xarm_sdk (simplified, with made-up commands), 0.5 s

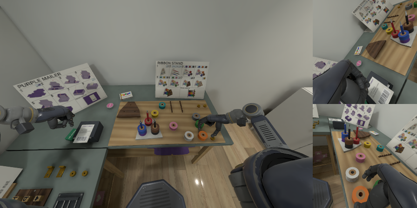R 363 -347 82, -26 32 -91, 77 64 1, 62, tips 16 8 124, 24 85 125, 6 86 126, -10 40 66, -21 39 60. L 433 349 211, 0 0 -100, -82 57 0, 0, tips 21 -44 80, 18 -48 124, 6 -44 75, -10 -40 66, -23 -38 59. Base. Camera 111 -12 640, 67 -10 -73, -15 -99 0
right.set_servo_cartesian([362.7, -346.8, 82.4, 179.7, -24.4, 129.9])
right.set_gripper_position(547)
right.move_thumb(15.5, 8.4, 124.2)
right.move_index(24.1, 84.7, 125.4)
right.move_middle(6.4, 85.6, 125.7)
right.move_ring(-9.7, 40.0, 66.3)
right.move_little(-21.1, 39.1, 59.6)
left.set_servo_cartesian([433.3, 348.8, 211.1, -179.7, -0.1, -125.0])
left.set_gripper_position(0)
left.move_thumb(21.3, -44.2, 80.1)
left.move_index(17.6, -47.6, 124.5)
left.move_middle(5.9, -43.6, 74.8)
left.move_ring(-9.8, -40.3, 66.0)
left.move_little(-22.7, -38.5, 59.4)
base.move(0.0, 0.0, 0.0)

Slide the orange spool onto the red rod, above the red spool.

right.set_servo_cartesian([364.9, -346.1, 57.6, 179.8, -24.1, 129.8])
right.set_gripper_position(550)
right.move_thumb(15.9, 8.5, 124.2)
right.move_index(24.1, 84.9, 125.4)
right.move_middle(6.4, 85.8, 125.7)
right.move_ring(-9.7, 40.0, 65.9)
right.move_little(-21.3, 39.5, 59.3)
left.set_servo_cartesian([432.9, 348.9, 211.2, -179.7, -0.2, -125.0])
left.move_thumb(21.0, -43.9, 79.8)
left.move_index(17.6, -47.5, 124.7)
left.move_middle(5.9, -43.6, 74.7)
left.move_ring(-10.2, -40.5, 65.6)
left.move_little(-22.7, -38.5, 59.3)
base.move(-0.1, -0.1, 0.0)
